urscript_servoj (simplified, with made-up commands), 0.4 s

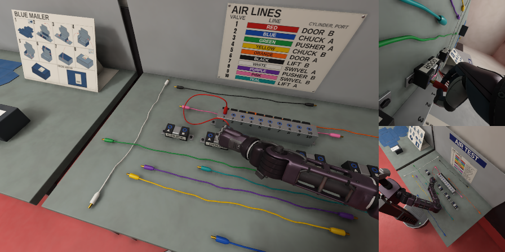R joints 41 61 -71 123 -6 -28 -7, 500 -129 61, 91 -9 -40, 8 100 -3, 4, tips 15 27 90, 15 48 92, 6 38 53, -8 36 47, -18 35 43. Torso joints 677. Base. Head 0 50. Camera 127 -3 534, 64 0 -77, 0 -100 0
servoj([0.7148, 1.0664, -1.2454, 2.1490, -0.1046, -0.4883, -0.1152])
rq_move(243)
set_thumb([0.015, 0.027, 0.090])
set_index([0.015, 0.048, 0.092])
set_middle([0.006, 0.038, 0.053])
set_ring([-0.008, 0.036, 0.047])
set_little([-0.018, 0.035, 0.043])
set_torso([0.677])
set_base([0.000, 0.000, 0.0000])
set_head([-0.0001, 0.8716])

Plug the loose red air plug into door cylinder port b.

servoj([0.7027, 1.0630, -1.2412, 2.1430, -0.1165, -0.4844, -0.1107])
rq_move(255)
set_thumb([0.016, 0.037, 0.086])
set_index([0.017, 0.039, 0.086])
set_middle([0.006, 0.038, 0.052])
set_ring([-0.009, 0.036, 0.047])
set_little([-0.018, 0.034, 0.043])
set_base([0.000, 0.000, 0.0002])
set_head([0.0020, 0.8728])
